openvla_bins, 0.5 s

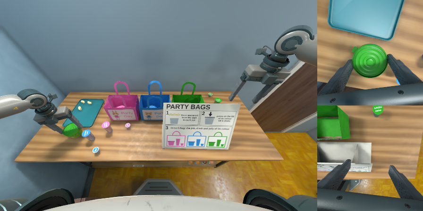R 418 -31 523, 0 66 75, 99 11 -10, 101. L -530 142 640, 0 66 75, 94 -26 23, 91. Base. Head 0 49. Camera 663, 0 -66 -75

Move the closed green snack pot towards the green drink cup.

128 128 128 128 128 128 200 156 67 69 128 133 134 167 128 128 128 128 128
